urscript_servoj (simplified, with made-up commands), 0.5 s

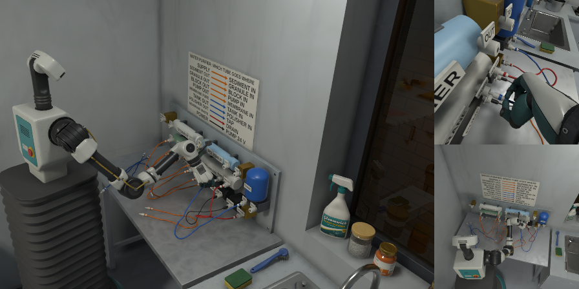R joints 30 20 85 -11 -98 104, 539 -458 967, 44 8 -89, -24 -95 -21, 0, tips 18 35 107, 19 52 108, 7 45 62, -10 43 56, -22 42 51. Torso joints 397. Base. Camera -660 -1532 1970, 68 59 -44, 67 -74 5
servoj([0.5233, 0.3488, 1.4765, -0.1942, -1.7061, 1.8102])
rq_move(255)
set_thumb([0.018, 0.035, 0.107])
set_index([0.019, 0.052, 0.108])
set_middle([0.007, 0.045, 0.062])
set_ring([-0.010, 0.043, 0.056])
set_little([-0.022, 0.042, 0.051])
set_torso([0.397])
set_base([0.000, 0.000, 0.0000])

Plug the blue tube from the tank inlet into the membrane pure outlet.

servoj([0.5369, 0.3467, 1.4587, -0.1970, -1.6986, 1.8077])
set_thumb([0.019, 0.047, 0.100])
set_index([0.022, 0.040, 0.100])
set_middle([0.007, 0.044, 0.063])
set_little([-0.021, 0.042, 0.051])
